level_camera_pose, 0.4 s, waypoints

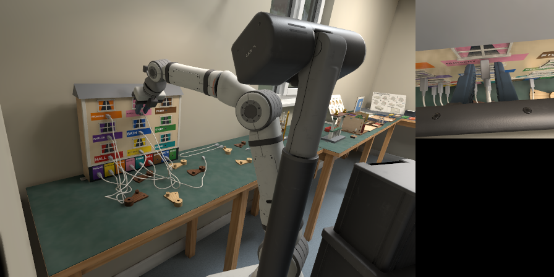R -252 209 902, -44 75 49, 75 0 67, 24. Base. Camera 1246, 3 32 95, 100 -9 0
R437552475456575549575500567024 B500500500

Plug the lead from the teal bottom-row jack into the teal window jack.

R447547462462579549579500562024
